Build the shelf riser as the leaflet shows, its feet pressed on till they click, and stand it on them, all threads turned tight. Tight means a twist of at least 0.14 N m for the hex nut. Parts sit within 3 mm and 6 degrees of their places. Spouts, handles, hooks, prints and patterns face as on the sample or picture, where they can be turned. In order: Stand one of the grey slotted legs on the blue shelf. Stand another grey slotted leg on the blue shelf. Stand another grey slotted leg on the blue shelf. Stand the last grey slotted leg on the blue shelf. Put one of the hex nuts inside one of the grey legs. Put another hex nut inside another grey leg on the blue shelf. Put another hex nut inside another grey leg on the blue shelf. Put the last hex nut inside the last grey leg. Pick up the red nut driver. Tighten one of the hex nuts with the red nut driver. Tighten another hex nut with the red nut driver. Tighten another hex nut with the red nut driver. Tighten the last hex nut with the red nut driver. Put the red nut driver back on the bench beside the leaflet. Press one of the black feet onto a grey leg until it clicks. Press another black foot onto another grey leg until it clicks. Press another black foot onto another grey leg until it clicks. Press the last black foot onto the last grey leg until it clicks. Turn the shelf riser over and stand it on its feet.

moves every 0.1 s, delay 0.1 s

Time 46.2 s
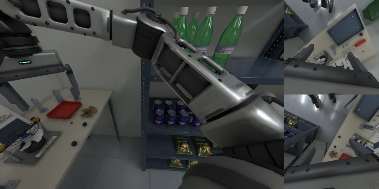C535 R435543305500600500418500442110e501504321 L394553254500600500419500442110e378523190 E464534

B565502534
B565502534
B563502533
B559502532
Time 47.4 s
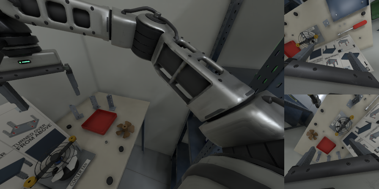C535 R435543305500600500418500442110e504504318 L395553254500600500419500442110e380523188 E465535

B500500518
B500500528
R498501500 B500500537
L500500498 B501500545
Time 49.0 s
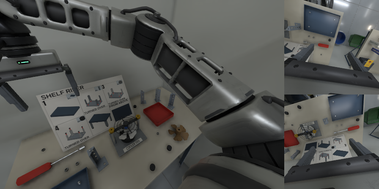C535 R435543305500600500418500442110e501504318 L394553254500600500419500442110e380523184 E464535

B500500567
B500500561
B500500554
R501500501 L500500501 B500500547
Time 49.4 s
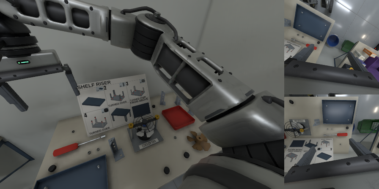C535 R435543305500600500418500442110e502504318 L394553254500600500419500442110e380523186 E465534

Le501495500 B500500539
B500500531
B500500522
L500500501 B500500513
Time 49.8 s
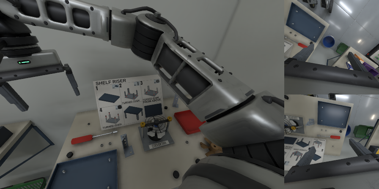C535 R435543305500600500418500442110e504504318 L394553254500600500419500442110e380522188 E465534

R501500501
L501500501
hold
hold
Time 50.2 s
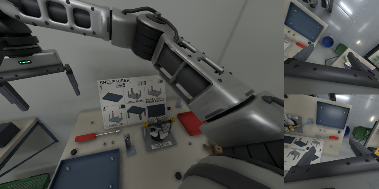C535 R435543305500600500418500442110e504504318 L394553254500600500419500442110e380521188 E464535

hold
E503503
E516519
E533538
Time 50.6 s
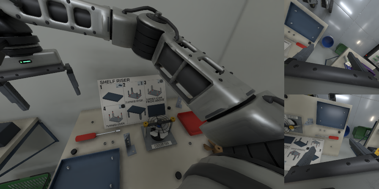C536 R437542306500600500417500444110e506504318 L395553257500600500418500443110e379521190 E466536

E541548
E532537
hold
hold
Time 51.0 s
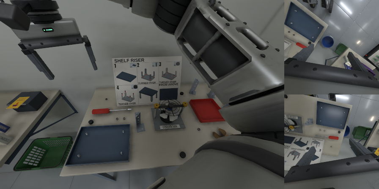C545 R448539316500600500410500456110e519500318 L400549273500600500410500456110e375517210 E474545

hold
hold
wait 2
R505505500500501500500 L496500498
R511511500500502500460 L491500495
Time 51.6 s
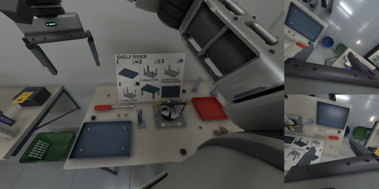C546 R450540317500600500410500457110e520500319 L400549273500600500410500456110e375518210 E474546

R519519500500503500460 L483500492
R526526500500504500460 L477500489
R530531499500505500500 L475500488
R532532499500505500500 L476500488
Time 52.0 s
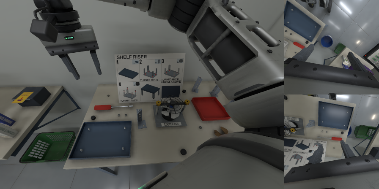C546 R460550317500600500407500463055e532505325 L391549269500600500410500456110e374520204 E474546

R533533500500505500500 L481500491
R534533500499506500500 L488500494
R534534500499506499500 L494500497
R533534500500505499500
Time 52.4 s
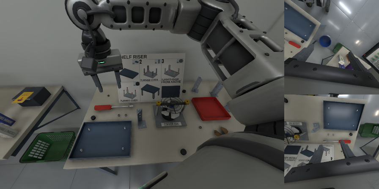C546 R474563316499600500405499470055e547512329 L385549266500600500410500456110e375521200 E474546

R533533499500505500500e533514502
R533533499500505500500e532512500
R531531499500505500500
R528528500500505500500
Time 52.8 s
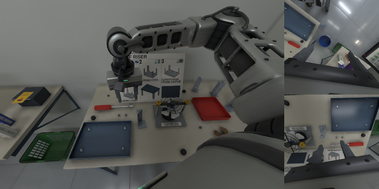C546 R488579316500600500403500477055e561519329 L385549266500600500410500456110e374521200 E474546

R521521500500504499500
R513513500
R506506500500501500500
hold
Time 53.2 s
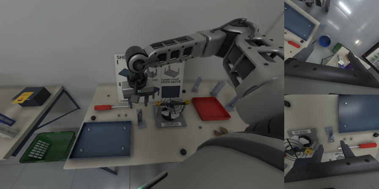C546 R496587316500600500402500482055e567522328 L385549266500600500410500456110e375521200 E474546

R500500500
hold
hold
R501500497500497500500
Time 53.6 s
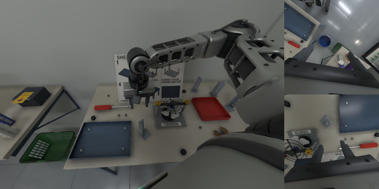C546 R496587316500600500402500483055e567522328 L385549266500600500410500456110e375521200 E474546

R501500494500494500500
R502500489500490500500
R503500484500486500500
R504500481500484500500
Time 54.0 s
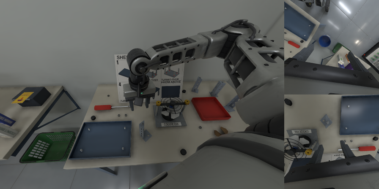C546 R497587311500600500405500468055e567522328 L385549266500600500410500456110e375521200 E474546

R504500481500483500500
R503500482500483500500
R503500483500485500500
R502500487499489500500
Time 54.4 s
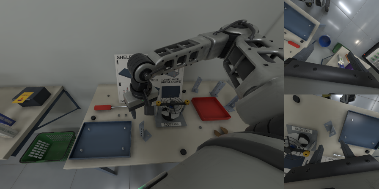C546 R499587303500600500416500445055e566523328 L385549266500600500410500456110e375521200 E474546

R502500492499493499500
R501500496500496499500
hold
hold
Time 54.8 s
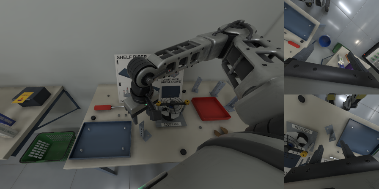C546 R499587301500600500420500439055e565523328 L385549266500600500410500456110e375521200 E474546

hold
R500503498500499501500
R501506496500497501500
R502512496500495500500e497503500
R502519496500495500500e497505501
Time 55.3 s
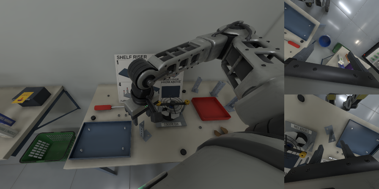C546 R500590300500600500423500436055e565523329 L385549266500600500410500456110e374521200 E474546

R501523497e496511501
R500524499
R500521500
R500516500
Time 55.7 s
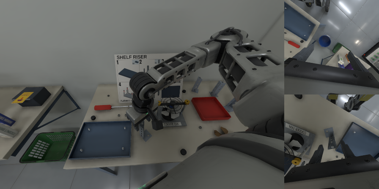C546 R500599299500600500425500434055e564529329 L385549266500600500410500456110e374521200 E474546

R500510500
R500504500
R500501500
hold
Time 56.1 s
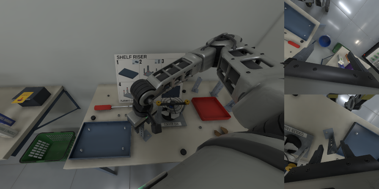C546 R500602299500600500425500434055e563530329 L385549266500600500410500456110e375521200 E474546

R500500500500500500460
R500500500500500500460
R500500500500500500460
hold
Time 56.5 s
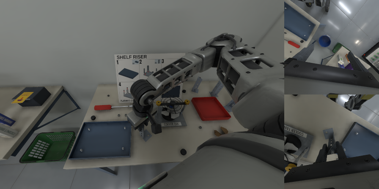C546 R500603299500600500425500434027e563530329 L385549266500600500410500456110e375521200 E474546

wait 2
R499496500
R497490500500501500500
R491480501500503500500
R484473502500506500500
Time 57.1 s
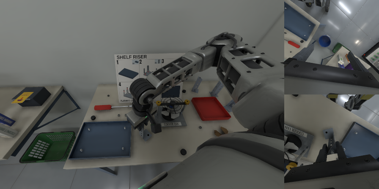C546 R498598299500600500423500436027e562528329 L385549266500600500410500456110e374521200 E474546

R473470504500508500500 L500500500
R464471506500510500500
R458476506500512500500
R454481506500512500500e460488499
